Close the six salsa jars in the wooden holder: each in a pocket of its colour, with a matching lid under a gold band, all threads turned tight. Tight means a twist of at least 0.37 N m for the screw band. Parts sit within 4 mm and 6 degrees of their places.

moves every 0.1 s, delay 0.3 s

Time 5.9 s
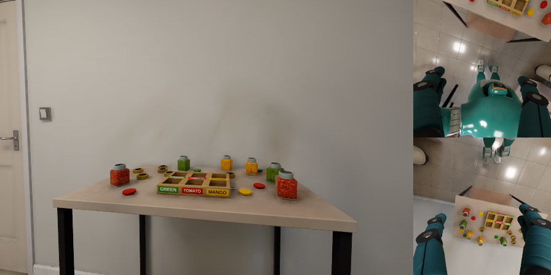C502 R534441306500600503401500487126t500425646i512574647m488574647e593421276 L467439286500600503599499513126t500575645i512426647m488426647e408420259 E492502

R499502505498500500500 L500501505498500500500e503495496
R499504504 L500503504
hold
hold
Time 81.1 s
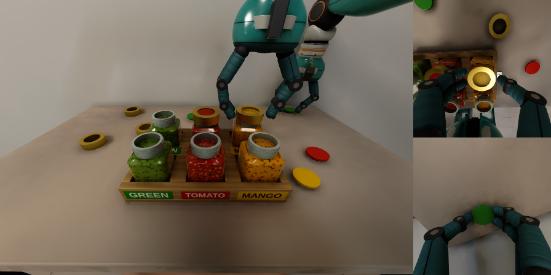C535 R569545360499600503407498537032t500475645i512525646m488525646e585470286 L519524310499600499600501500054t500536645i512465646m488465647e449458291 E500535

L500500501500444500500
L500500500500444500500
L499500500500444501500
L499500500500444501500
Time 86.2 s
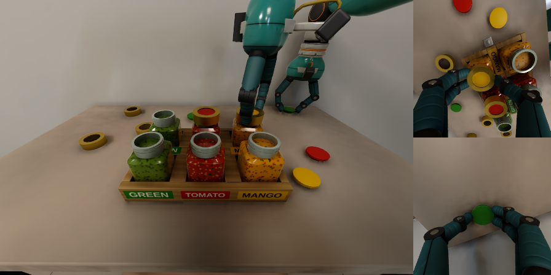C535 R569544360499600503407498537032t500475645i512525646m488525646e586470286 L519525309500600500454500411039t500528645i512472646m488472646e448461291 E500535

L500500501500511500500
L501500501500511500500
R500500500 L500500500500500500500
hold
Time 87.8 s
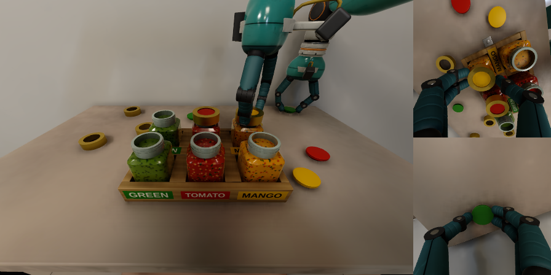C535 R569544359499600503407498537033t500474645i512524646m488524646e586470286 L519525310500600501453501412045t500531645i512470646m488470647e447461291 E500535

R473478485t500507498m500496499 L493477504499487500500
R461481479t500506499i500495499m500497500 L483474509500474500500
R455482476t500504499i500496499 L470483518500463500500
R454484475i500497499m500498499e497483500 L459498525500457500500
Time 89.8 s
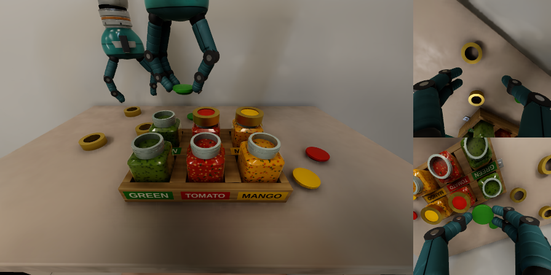C535 R487515316499600503407498537034t500474645i512525646m488525647e558447289 L448531354500600499581500559071t500544645i512457646m488456647e416464287 E500535

R500501499t500504499i500496500m500497500 L499500501
Rt500503499i500497499m500498500
Rt500502499i500498499m500499500
hold
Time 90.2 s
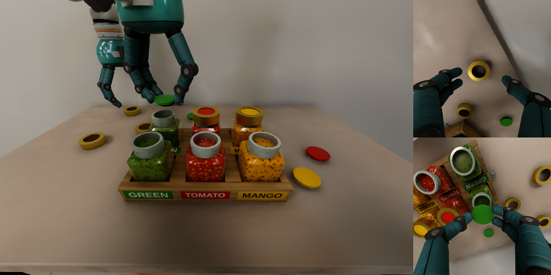C535 R482519313499600503407498537033t500475646i512525646m488525646e553448289 L441535358500600500561500580071t500544645i512457646m488456647e417467288 E500535

Rt500502500i500499500
Rt500504499i500497499m500498499
Rt500506498i500496499m500496499
Rm500497499
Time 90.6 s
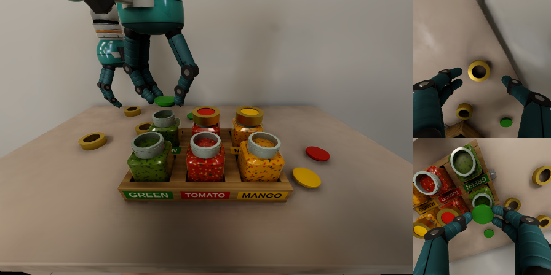C535 R482519313499600503407498537034t500474645i512525646m488525647e553448289 L441535358500600500561500580071t500544645i512457646m488456647e417467288 E500535

R499500500500500499500t500505499 L500502500t500495501i500504501m500504500
R497502495501500497500t500505499m500496499 L499509498i500505501m500505500
R495505490502500494500t500506499i500495499 L498517497t500495500i500505500
R495508491502500495500 L498519497t500495500i500505500m500505500
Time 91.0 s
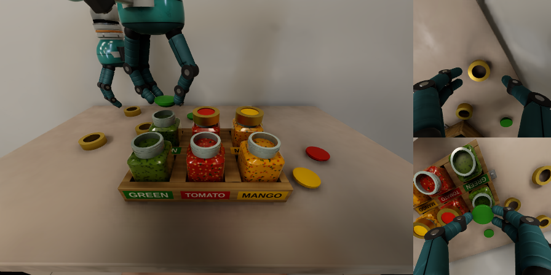C535 R482519313499600503407498537033t500475645i512525646m488525646e553448289 L441535358500600500561500579071t500544645i512457646m488456647e417467288 E500535

R497509496501500497500t500505499 L499516499t500495500i500505500m500505500
R500509499t500504499i500497500m500497500 L500510500t500495500i500505500m500505500
R501507500t500503499i500498500m500498500 Lt500495500i500505500m500505500
R500504499t500502499m500499500 Lt500495500i500505500m500505500
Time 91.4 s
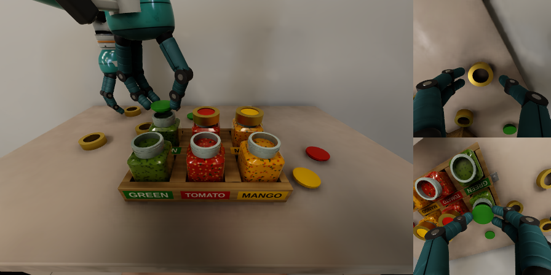C535 R480521310505600505407503537033t500475645i512525646m488524646e549448289 L440541357500600500561500579060t500539646i512462647m488461647e417470288 E500535

Ri500498500 Lt500495500i500506500m500505500
Rt500501500i500499500m500499500 Lt500495500i500506500m500505500
Rt500502500i500498500 Lt500499500i500501500m500506500
Rt500503499m500498499 Lt500494499i500505499m500504499
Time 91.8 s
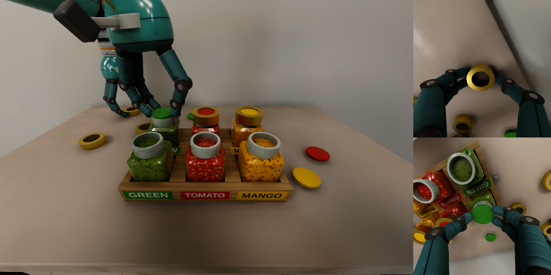C535 R480524309507600505407504538033t500474645i512525646m488525647e548449289 L440543357500600500561500579048t500532646i512468647m488467647e417471288 E500535

Rt500503499 Lt500480494i500515496m500514496
Lt500468487i500524492m500523492
Rm500499500 Lt500465484i500527490m500526491
Li500528490m500527491
Rt500501500i500499500
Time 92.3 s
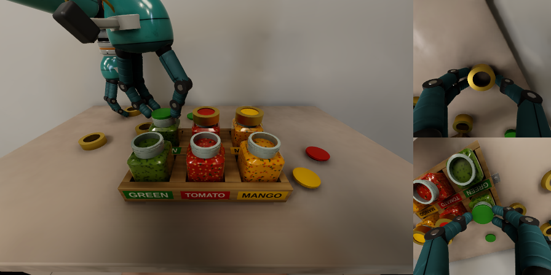C535 R480524309507600505407504537034t500474645i512525647m488525647e548450289 L440543357500600500561500579042t500530646i512471647m488471647e417471288 E500535

Rt500499500i500501500m500501500
Rt500498500i500502500m500502500
Rt500496500i500504500m500504500 L501499499500499500500
R500499501500499500500t500495500i500505500m500505500 L505490495500494500500
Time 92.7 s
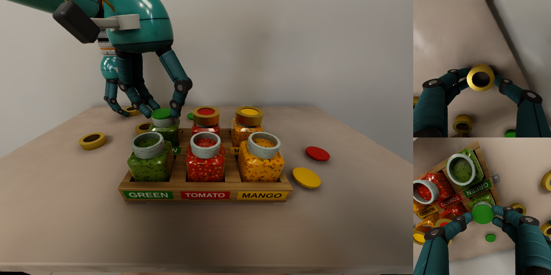C535 R480524309506600505407504537034t500474645i512525647m488525647e548450289 L440543357500600500561500579040t500528645i512471647m488471646e417471288 E500535

R500496500t500488500i500512500m500511500 L510480490500486500500
R500491500t500488500i500512500m500512500 L517475482500473500500
R501488499500501500500 L524477475499462500500
R509483497500506501500 L529478471499456499500e489479495
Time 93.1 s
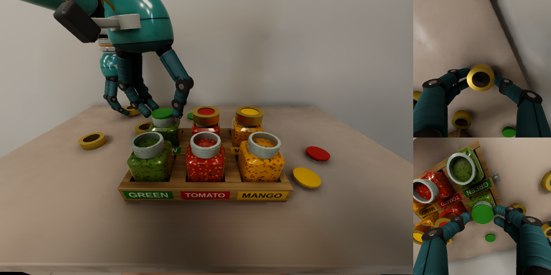C535 R480524309506600505407504537044t500469645i512530647m488530647e548450289 L442540355500600500555500583040t500528645i512471647m488471646e416470287 E500535

R520480494501513501500 L530480469500454500500
R532485490501520502500e534482498 L531480469499453500500
R542495486500525502500e544485497 L531481469499453500500
R548500484500527502500e548489495 L531480469499453500500
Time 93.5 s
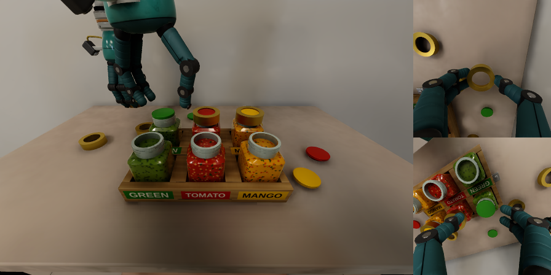C535 R483518308506600505410503543064t500459645i512540647m488540647e550447288 L452531344500600500502500600040t500528645i512471647m488471646e410462285 E500535

R548501484500527502500e548491491 L530479469499454500500
R548502484500528502500 L531480468499453499500
R547503485500528502500 L531483469500454500500
R548504485500527502500 L526492473499460500500
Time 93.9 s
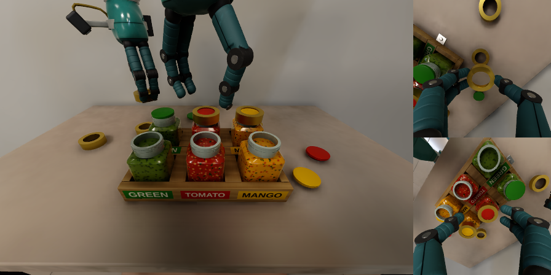C535 R501515302504600505431500573065t500459645i512541647m488540647e568440287 L466522330500600500437500578040t500528645i512471647m488471646e409454284 E500535

R547504485500527502500 L519500480499469500500
R546508485499528501500e542498478 L511502488499480500500
R543513485499527501500e538500477 L505501496
R536524488500527501500 L501500499500498499500
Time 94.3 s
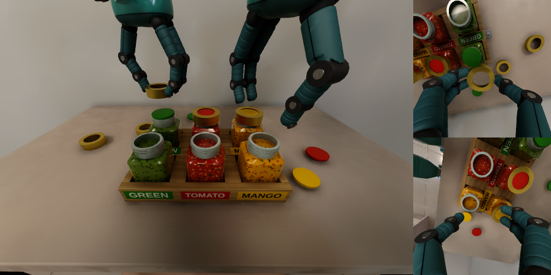C535 R522516296502600504467497594065t500459645i512541647m488540647e589438280 L478516318500600500403500526040t500528645i512471647m488471646e412448284 E500535

R526535492500526501500 L500500500
R514536496499522501500
R505529499499517501500
R501517500500510500500
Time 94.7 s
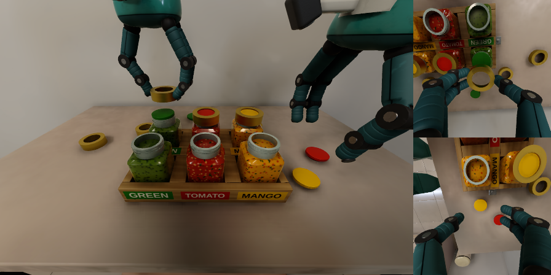C535 R539525290501600502508498600065t500459645i512541647m488540647e606439271 L480517316501600500401501514040t500528645i512471647m488471646e414447285 E500535

R500508500500504500500
hold
hold
hold
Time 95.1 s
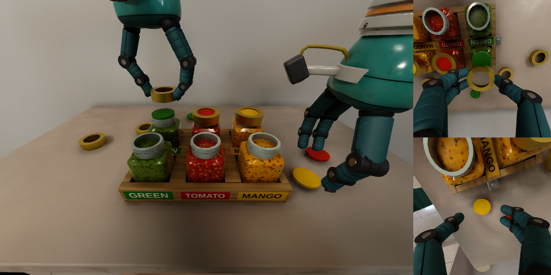C535 R542535289500600501529499596065t500459645i512541647m488540647e608446271 L480517316501600500401501514040t500528645i512471647m488471646e413447285 E500535

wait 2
R498510500t500508500i500492500m500492500 L500503494500493500500
R497520500t500512500i500488500m500488500 L499506489500487500500
R498522500t500512500i500488500m500488500 L498508487500485499500
R499518501t500501500i500499500m500499500e496508505 L498508488500487499500
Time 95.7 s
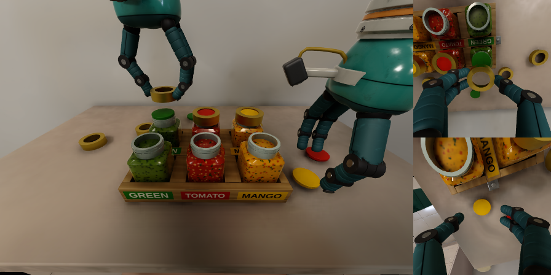C535 R542536289500600501529499596065t500459645i512540647m488540647e608446271 L480517316501600500401501513040t500528645i512471647m488471646e413447285 E500535

R500510500t500510498i500492499m500492499 L499510492499492500500
R500503500t500504500i500496500m500496500 L500511497
Rt500509498i500493498m500492498 L501510500
Rt500519493i500484495m500484495 L500507501
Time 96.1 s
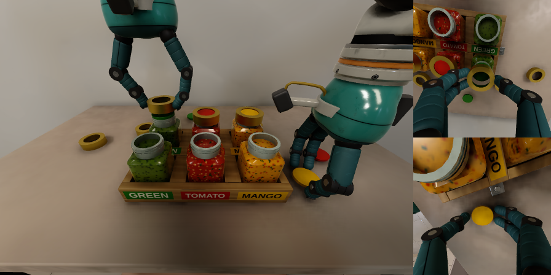C535 R541544289500600501529499596044t500469645i512530647m488530647e606451274 L480520310502600500400502493040t500528645i512471647m488471646e411448284 E500535

Rt500529488i500478493m500476492 L500504500
Rt500525490i500482495m500479494 L500503500
Rt500523491m500480494 L500503500500500500500
Rt500520493i500484496m500482495
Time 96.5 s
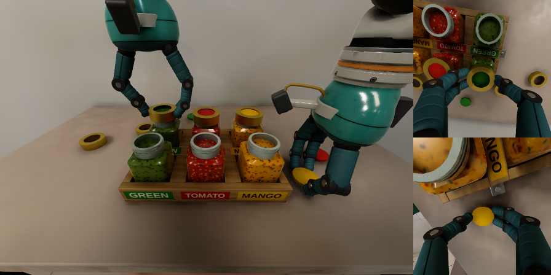C535 R541545289500600501529499596032t500476644i512524645m488525646e606451274 L480524310502600500400502492040t500528645i512471647m488471646e411450284 E500535

Rt500518494i500486497m500484496
Rt500517495i500488497m500486497
Rt500515495i500489497m500487497 Lt500468487i500529490
Rt500514496i500490498m500488497
Rt500512497i500492498m500490498 L500503501500504500500
Rt500511497 L500503501500524500500
Rt500510497i500493498m500491498 L500503501500545500500
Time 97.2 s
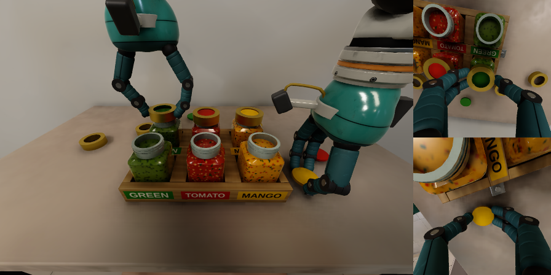C535 R541545289500600501529499596032t500476644i512524646m488525646e606451275 L480524310502600500400502491040t500528645i512471647m488471646e411450284 E500535

Rm500492498 L500503501500555500500
Rt500509498i500494499 L500503501500557500500
L500503501500557500500e503503502
L501503501500557500500
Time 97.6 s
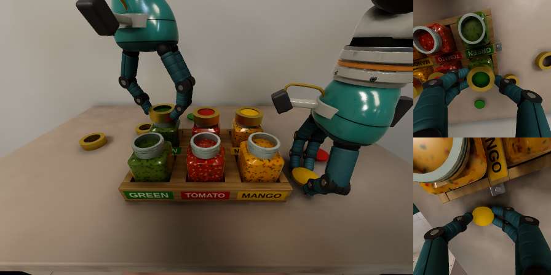C535 R541545289500600501529499596032t500475645i512524646m488525646e606451275 L480524310502600499406502535040t500528645i512471647m488471646e411451285 E500535

L501503501500558500500
L501503500500558500500
L501503500500557500500
Rt500508498i500495499m500493499 L501503500500557500500
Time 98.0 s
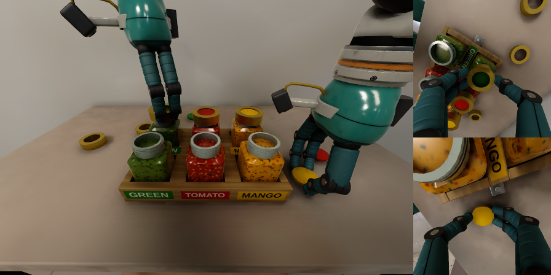C535 R541544289500600501529499596033t500475645i512525646m488525646e606451275 L480524311501600498463502593040t500528645i512471647m488471646e412452285 E500535

L501503500500558500500
Rt500507498 L501503500500558500500e502502501
L501503500500557500500
Rm500494498 L501503500500557500500
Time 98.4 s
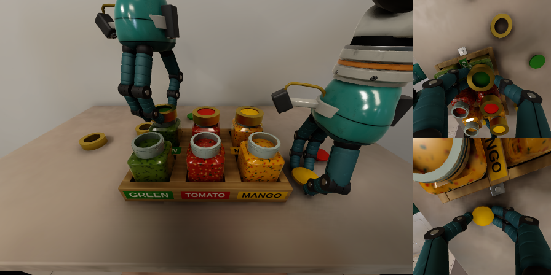C535 R541544289500600501529499596033t500475645i512525646m488525646e606451275 L480524311499600499546502589040t500528645i512471647m488471646e412455286 E500535

Ri500496499 L500503499500558500500
L500503499500557500500
Rt500509498i500494499m500492499 L500503499499557500500
Rt500510497i500493498m500491498 L500503499499557500500e499501500
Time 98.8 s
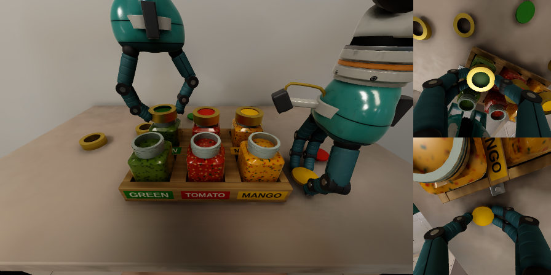C535 R541544289500600501529499596033t500475645i512525646m488525646e606451275 L481524310498600500597502524040t500528645i512471647m488471646e413456286 E500535

Rt500511497 L500503500500558499500
Rt500510497 L500503500500558499500
L500503500500557500500
L500503500500557500500
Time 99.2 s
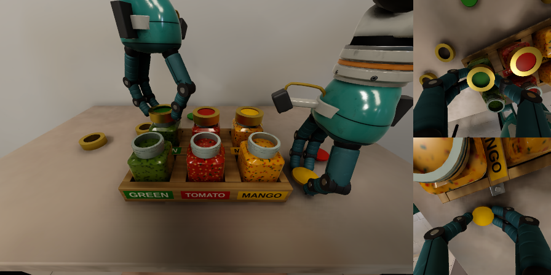C535 R541544289500600501529499596033t500475645i512525646m488525646e606451275 L481524310498600501583502444040t500528645i512471647m488471646e412456286 E500535

L499503500499557500500
L499503500499558500500e497501499
L499503500500557500500
L500504500500558499500
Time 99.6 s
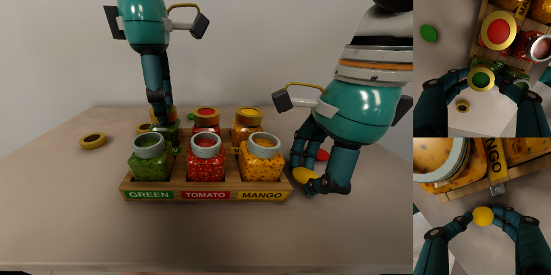C535 R541544289500600501529499596033t500475645i512525646m488525646e606451275 L480524310500600502513502401040t500528645i512471647m488471646e411458286 E500535

L500504501499557500500
L500503501499553500500
L500503500500534500500
L500503500500513500500
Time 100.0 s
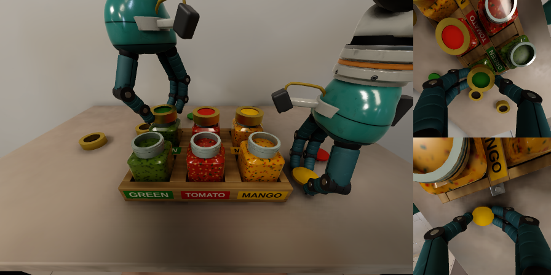C535 R541544289500600501529499596033t500475645i512525646m488525646e606451275 L480524310502600502434502425040t500528645i512471646m488471646e409458285 E500535

hold
hold
L500500500500500500500
hold
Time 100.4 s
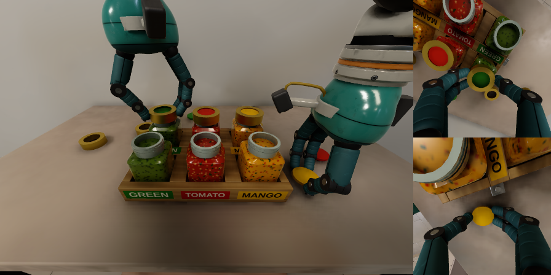C535 R541544289500600501529499596033t500475645i512525646m488525646e606451275 L480524310502600501410502457040t500528645i512471646m488471646e409459285 E500535

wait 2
L500502500t500472489i500525492m500524492
L501503500t500488497i500511498m500510498
Lt500501500i500499500m500499500
L500503500499500500500t500501500i500498500m500498500
L500503500499499500500t500502500i500497500m500497500
L500502500500494500500t500503500i500496500m500496500
L500500500500474500500t500505500i500495500m500495500
L500499501500454500500i500497500m500497500
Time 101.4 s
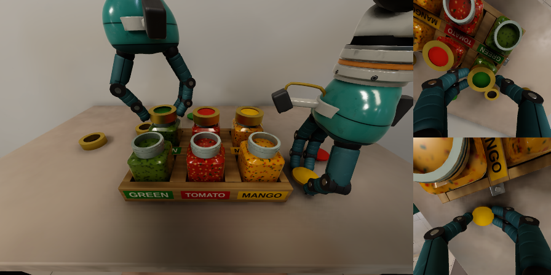C535 R541544289500600501529499596033t500475645i512525646m488525646e606451275 L480524310502600501410502457044t500530645i512470647m488470647e409459285 E500535

L501498501500446501500
L501499500499444501500
L501500500499443500500
L500500500500443500500e502496501
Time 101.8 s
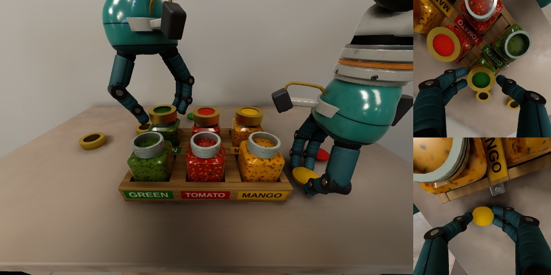C535 R541544289500600501529499596033t500475645i512525646m488525646e606451275 L480525310502600501432502427052t500535645i512465647m488465646e409459285 E500535

L500500501500444500500
L501500501500443500500
L501500501500444500500
L501500500500444501500
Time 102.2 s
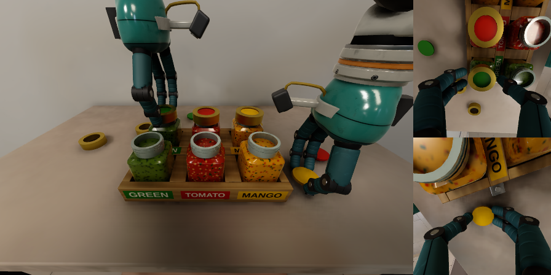C535 R541544289500600501529499596033t500475645i512525646m488525646e606451275 L480524310500600501509501400053t500536645i512465647m488465646e410458285 E500535

L501501500500444500500e503496500
L500501501500444500500
L500500501500443500500
L500501501500443500500
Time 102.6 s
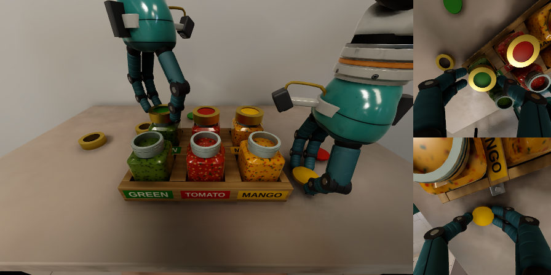C535 R541544289500600501529499596033t500475645i512525646m488525646e606451275 L480524310499600501581501441053t500536645i512465647m488465646e411458286 E500535

L500500501500443500500
L500500501500443500500
L500500501500444500500e500495500
L499501500500444500500
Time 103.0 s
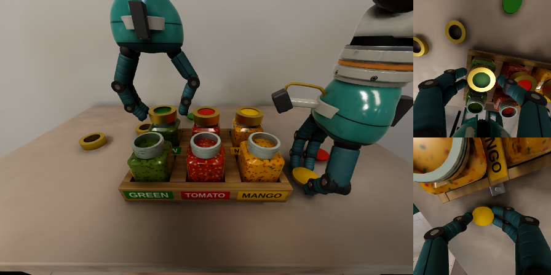C535 R541544289500600501529499596033t500475645i512525646m488525646e606451275 L480524310499600500598501522053t500536645i512465647m488465646e412457286 E500535

L499500500500444500500
L500500500500444500500
L499500500500443500500
L499500500500444501500
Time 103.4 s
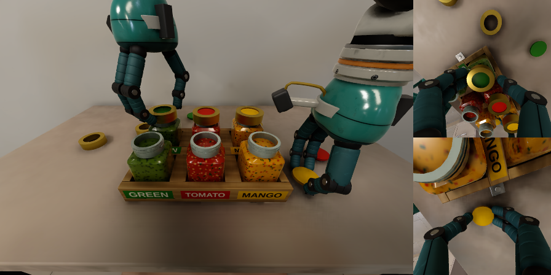C535 R541544289500600501529499596033t500475645i512525646m488525646e606451275 L480524311500600499548501588053t500536645i512465647m488465646e412455286 E500535

L499500501500444501500e501494499
L500501500500444500500
L500500500500443500500
L500501500500447501500
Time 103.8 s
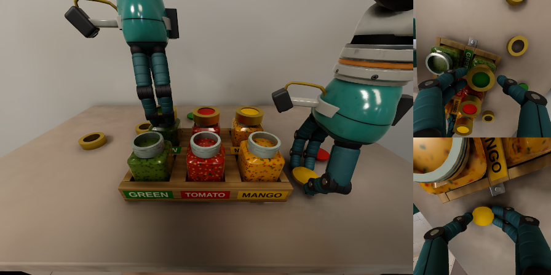C535 R541544289500600501529499596033t500475645i512525646m488525646e606451275 L480524311500600500466501594053t500536645i512465647m488465646e411454285 E500535

L500500500500467501500
hold
hold
hold
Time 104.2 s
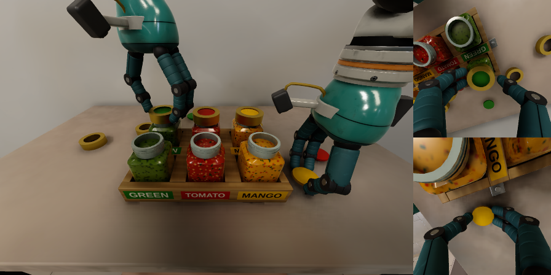C535 R541544289500600501529499596033t500475645i512525646m488525646e606451275 L480524311500600500408500538053t500536645i512465647m488465646e412452285 E500535

hold
L500500500t500496501i500505500m500505500
hold
Lt500495500i500505500m500505500
L500500500500502500500t500495500i500505500m500505500
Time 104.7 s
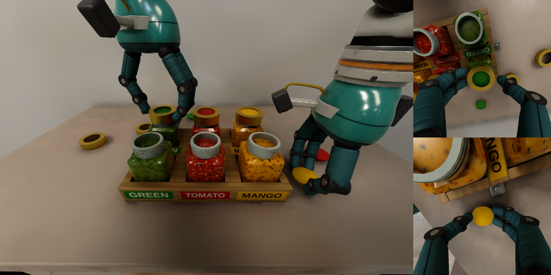C535 R541544289500600501529499596033t500475645i512525646m488525646e606451275 L480524310500600500404500529053t500536645i512465647m488465646e412452285 E500535

L500500500500508500500t500495500i500505500m500505500
L500501500500517500500t500494499i500504499m500504499
L500501500500533500500t500481494i500514496m500513496
L501501501500546499500t500469488i500523493m500522493
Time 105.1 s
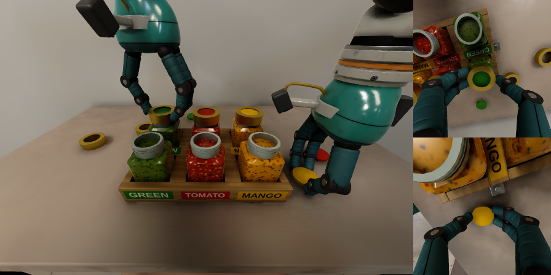C535 R541544289500600501529499596033t500475645i512525646m488525646e606451275 L480524310500600500405500532044t500531646i512470647m488470647e412452285 E500535

L501501501500552499500t500466485i500526491m500526491e500501500
L501500501500554500500t500466485i500527491m500526491
L501500500500554500500m500527491
L501500500500555500500
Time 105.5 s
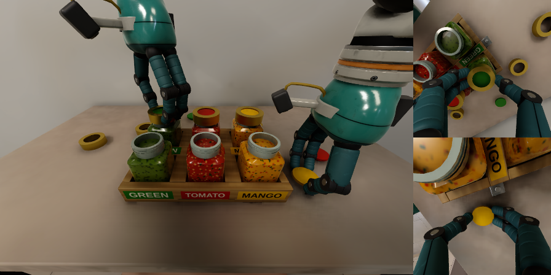C535 R541544289500600501529499596033t500475645i512525646m488525646e606451274 L480525310500600500435500576040t500528645i512471646m488472646e411454285 E500535

L501500500500554499500
L501500500500554499500
L500500500500554500500
L500500500500554500500e500500501
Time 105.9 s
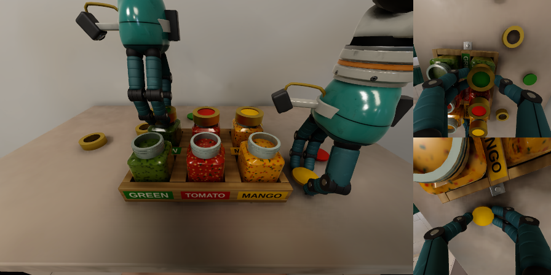C535 R541544289500600501529499596033t500475645i512525646m488525646e606451274 L480525310500600500511500599039t500528645i512471646m488472646e412455285 E500535

L500500500500555500500
L500500500500554499500
L500500500500553499500
L500500500500554500500
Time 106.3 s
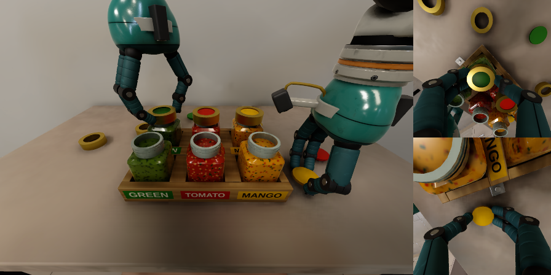C535 R541544289500600501529499596033t500475645i512525646m488525646e606451275 L480524310500600499580500560039t500528645i512471646m488472646e411456286 E500535

L500500500500555500500
L500500501500555499500e500500499
L500500500500554499500
L500500500500554500500
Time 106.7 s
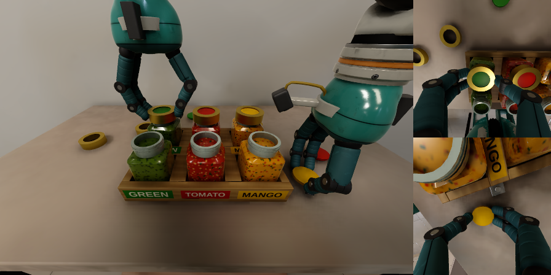C535 R541544289500600501529499596033t500475645i512525646m488525646e606451275 L480524310500600500599500484039t500528645i512471646m488472646e411457286 E500535

L500501500500554500500
L500500500500554499500
L500500500500554499500
L500500501500551500500
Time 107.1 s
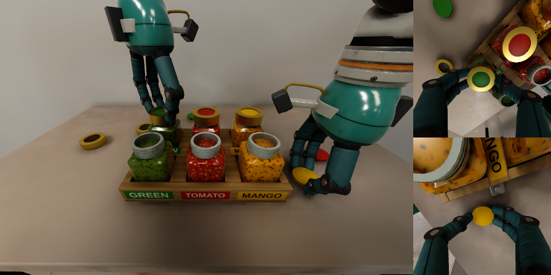C535 R541544289500600501529499596033t500475645i512525646m488525646e606451274 L480525310500600500556500417039t500528645i512471646m488472646e411458286 E500535

L500500501500536500500
L500500501500519500500
L500500500500511500500e501496500
L500500500500510500500
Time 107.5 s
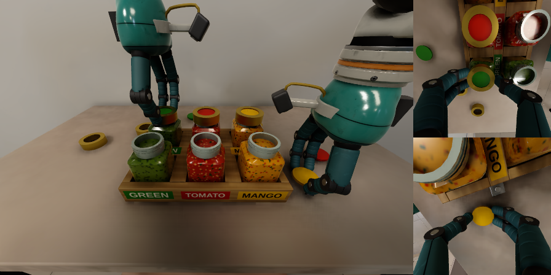C535 R541544289500600501529499596033t500475645i512525646m488525646e606451275 L480525310500600500484500401039t500528645i512471646m488472646e410460285 E500535

L500500501500510500500
L501500501500509500500
L501500501500510500500
L501500501500510500500
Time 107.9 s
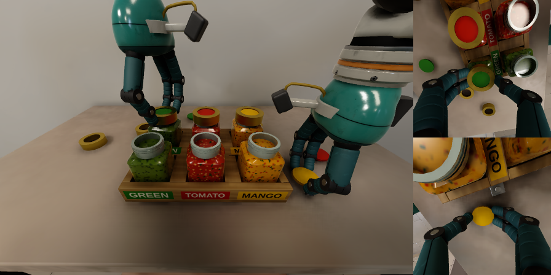C535 R541544289500600501529499596033t500475645i512525646m488525646e606451274 L480525310500600500466500406040t500528645i512471646m488472646e410459285 E500535

L501500501500510500500
L501500500500510500500
L501500500500508500500
L501500500500506500500
